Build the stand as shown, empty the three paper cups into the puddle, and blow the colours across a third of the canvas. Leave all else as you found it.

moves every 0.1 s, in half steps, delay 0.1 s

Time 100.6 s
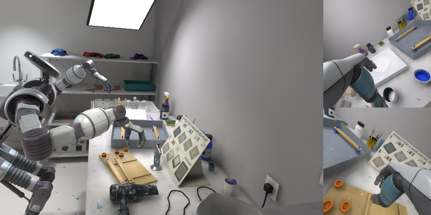C516 R469662599502600499593499537031t521532654i530584654m505584654e369622503 L376628802500600499401500489119t521514652i530370654m506370654e260639826

R468500394500494502500
R471514400500494502500
R473538410502494502500
R480558435
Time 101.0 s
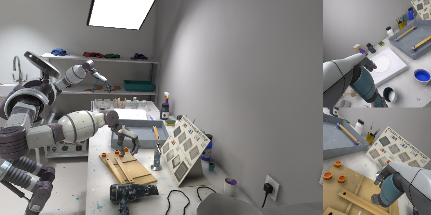C516 R461663575502600499591499542031t521532654i530584654m505584654e345616493 L376628802500600499401500489119t521514652i530370654m506370654e260639826

R491562467
R498548492e498506498
R500524500
hold
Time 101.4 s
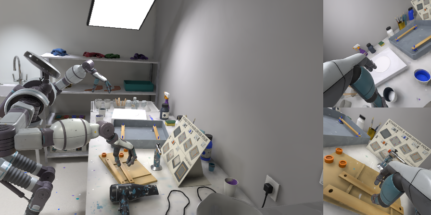C516 R459674568501600500590499543031t521532654i530584654m505584654e341615492 L376628802500600499401500489119t521514652i530370654m506370654e260639826

hold
hold
R500510502
R500520500498498502500
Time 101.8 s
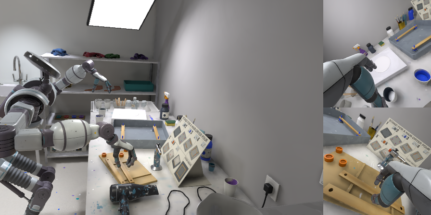C516 R458675568501600500591499542031t521532654i530584654m505584654e341616492 L376628802500600499401500489119t521514652i530370654m506370654e260639826

R500526500
R500526500
R500518500
hold
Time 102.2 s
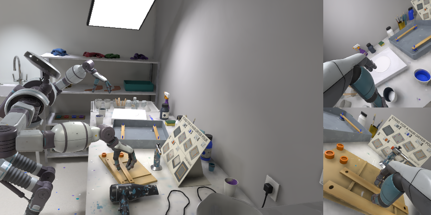C516 R458680568500600499590500543031t521532654i530584654m505584654e342616492 L376628802500600499401500489119t521514652i530370654m506370654e260639826

hold
hold
Rt500505499i500498500m500496500
Rt500506499i500496500m500495500
Rm500495500
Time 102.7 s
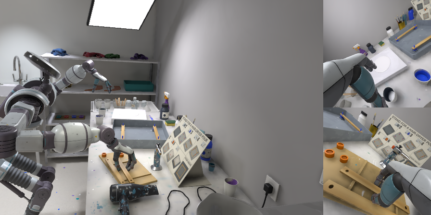C516 R458680568500600499590500543028t521534653i530583654m505582654e342616492 L376628802500600499401500489119t521514652i530370654m506370654e260639826

Rt500503500i500496500m500495500
Rt500498500i500496500m500499500
hold
Rt500501500i500501500m500499499
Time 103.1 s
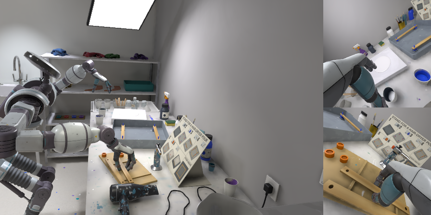C516 R458680568500600499590500543023t521535653i530578654m505578655e342616492 L376628802500600499401500489119t521514652i530370654m506370654e260639826

Rt501515497i499494498m501494498
Rt503529491i499485495m501490496
Rt504536486i499477492m501487495
R500486500i500478491
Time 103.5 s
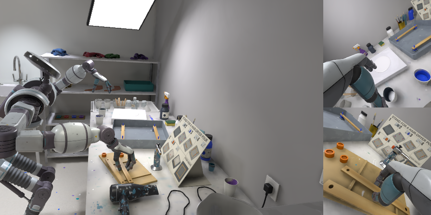C516 R458680568500600499590500543018t522539653i529578654m506577654e342616492 L376628802500600499401500489119t521514652i530370654m506370654e260639826

R500464500i500477491m500486495
R495450515500496500500
R486450540500486500500
R479462564500476500500
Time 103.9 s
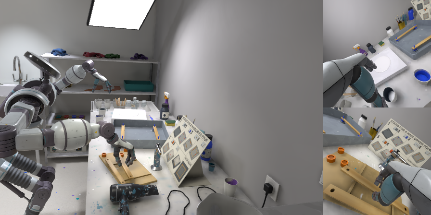C516 R457671572500600499588500547017t522539653i530577654m505577655e343616492 L376628802500600500401500489119t521514652i530370654m506370654e260639826

R473476583500468500500
R477482593500466500500
R486486597500468502500
R496488591500470502500
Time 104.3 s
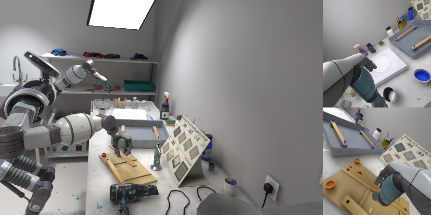C516 R453667591501600499575500567017t522539653i530577654m505577655e352618495 L376628802500600500401500489119t521514652i530370654m506370654e260639826

R507490582500468500500
R519488580500466500500e579516537
R527486588502464502500e592514548
R531486598502464500500
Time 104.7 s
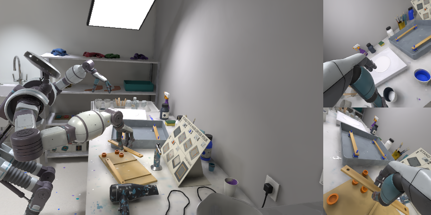C516 R455665607500600499558501581017t522539653i530577654m505577655e364621500 L376628802500600500401500489119t521514652i530370654m506370654e260639826

R531488600500466500500
R531486598500466500500
R530486596500466500500
R531486598502466500500e588506580
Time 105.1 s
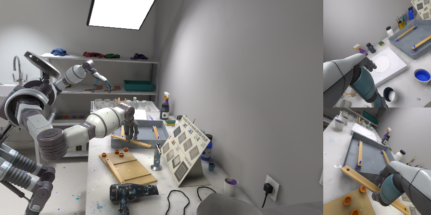C516 R462662628500600499535501594017t522539653i530577654m505577655e385625514 L376628802500600500401500489119t521514652i530370654m506370654e260639826

R531486598502466500500
R531484598500464498500
R531486598500464498500
R530486596500466500500
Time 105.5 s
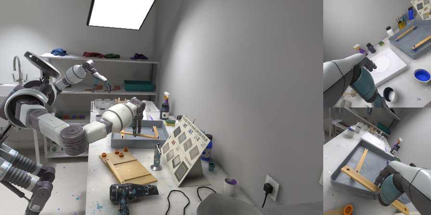C516 R469659649501600500509500600017t522539653i530577654m505577655e403627532 L376628802500600500401500489119t521514652i530370654m506370654e260639826

R527488592500466500500e564500601
R521502573500474498500e545502578
R513522542500486498500t502533487m501486494e524510546
R507528515e508512517
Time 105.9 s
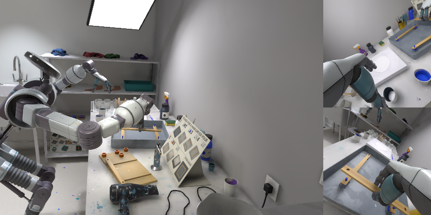C516 R474658667501600499487501599017t522539653i530577654m505577655e416628552 L376628802500600500401500489119t521514652i530370654m506370654e260639826

R502516502e500504502
R500504498
hold
hold
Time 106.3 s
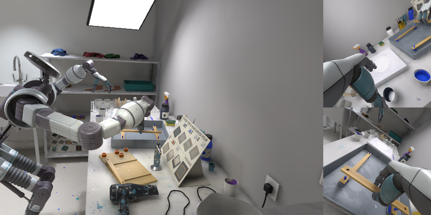C516 R474661667501600499487501599017t522539653i530577654m505577655e417630554 L376628802500600499401500489119t521514652i530370654m506370654e260639826

R500524500502498500500
R498544500504496497500
R498540500
R500520500
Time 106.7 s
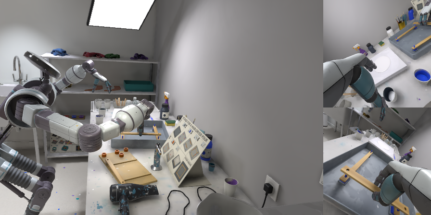C516 R474668667502600501485500599017t522539653i530577654m505577655e416633553 L376628802500600499401500489119t521514652i530370654m506370654e260639826

R500512502
R500512502500498500500
hold
hold
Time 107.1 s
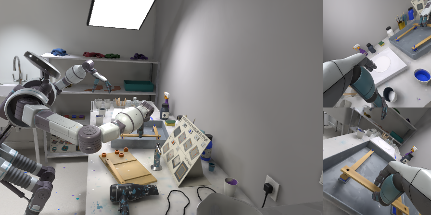C516 R474670668502600501484499599017t522539653i530577654m505577655e416635554 L376628802500600499401500489119t521514652i530370654m506370654e260639826

hold
hold
R500506498
R500514498502500500500
R500518498
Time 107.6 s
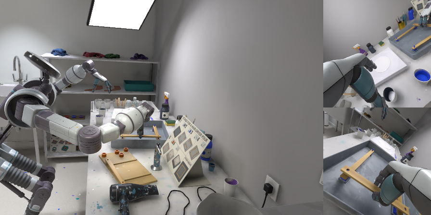C516 R474672668502600501484499599017t522539653i530577654m505577655e416635553 L376628802500600499401500489119t521514652i530370654m506370654e260639826

R500518500
R500518500e500500498
R500518500
R500524500
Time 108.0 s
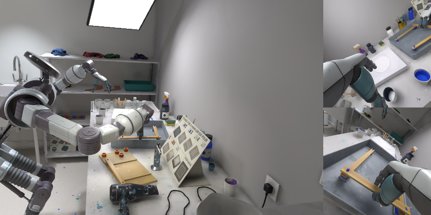C516 R474673668503600502484498599017t522539653i530577654m505576654e416636553 L376628802500600499401500489119t521514652i530370654m506370654e260639826

R500528500
hold
hold
hold
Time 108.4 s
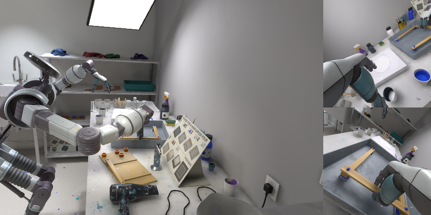C516 R474675668503600502484498599017t521539653i530577654m505576654e416636553 L376628802500600499401500489119t521514652i530370654m506370654e260639826

R502502500500500500500
hold
hold
hold
R500500500
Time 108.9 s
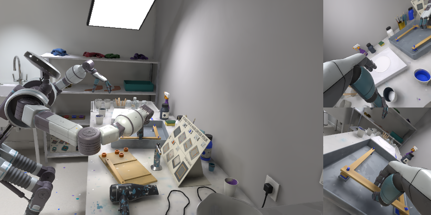C516 R474675668503600502484498599017t521539653i530577654m505576654e416636553 L376628802500600499401500489119t521514652i530370654m506370654e260639826

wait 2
Ri499479492m501486493
Rt502532488i499480493
Rt501516495i500490497m501493497
Rt501500500i501500500m500500501
Rt500499500m500501500
Ri500501500
Rt500500499m500501500
Rt500499500i500501500m500501500
Rt500495500i500505500m500506500
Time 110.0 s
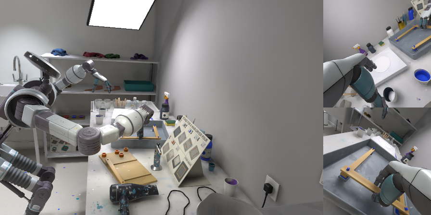C516 R474674668503600502484498599023t522536653i530579654m505579655e416636553 L376628802500600499401500489119t521514652i530370654m506370654e260639826

Ri499507500m500507499
Rm500504500
Rt500499500i499502500
R500490500498500500500i500499500
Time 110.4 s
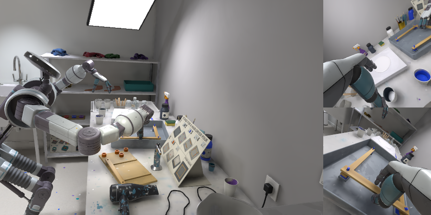C516 R474675668503600502484498599033t522532653i530586654m505584655e416636553 L376628802500600499401500489119t521514652i530370654m506370654e260639826

R500476498i500498500
R495456485500502500500t500501500
R490438463500504500500
R487442446500512500500
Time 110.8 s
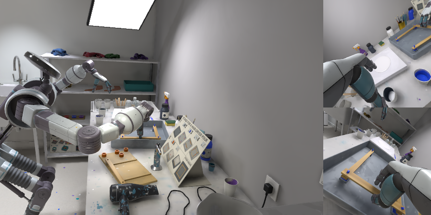C516 R473666664503600501486499599031t522532653i530584654m505584655e415633550 L376628802500600499401500489119t521514652i530370654m506370654e260639826

R485468436500524502500e461480432
R480494423500534502500e448480417
R477500409500536502500
R475500399500534502500
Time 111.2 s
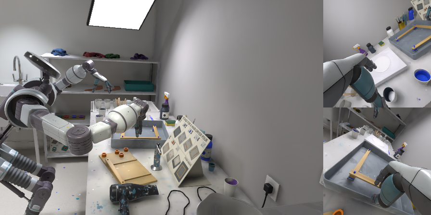C516 R469662648503600501508499600031t522532653i530584654m505584655e404629533 L376628802500600499401500489119t521514652i530370654m506370654e260639826

R474498395500534502500
R472500396500534502500
R472500397500534502500
R475502399498534502500e411476427
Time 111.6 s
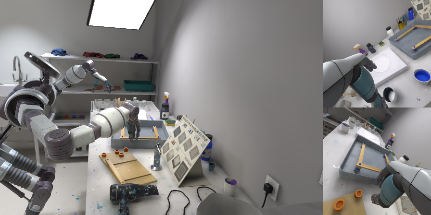C516 R464662628502600501530499595031t522532653i530584654m505584655e390628519 L376628802500600499401500489119t521514652i530370654m506370654e260639826

R475500399498534500500
R474498397500534500500
R472500397500536502500
R472502397498536502500
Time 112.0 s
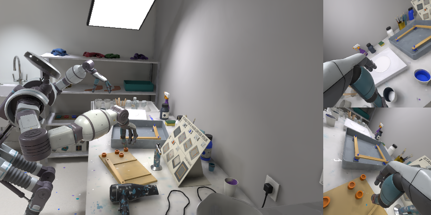C516 R458662606502600500553499584031t522532653i530584654m505584655e371623504 L376628802500600499401500489119t521514652i530370654m506370654e260639826

R474500397498534502500
R475500399500534502500
R475500399500534500500
R476500405498534500500
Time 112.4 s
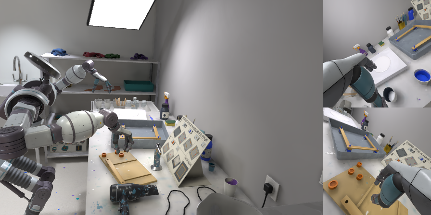C516 R452662581501600500576499565031t522532653i530584654m505584655e345616493 L376628802500600499401500489119t521514652i530370654m506370654e260639826

R478502417498534502500
R483518430500528502500e438488486
R485542438500518500500e447492491
R489558455498510500500
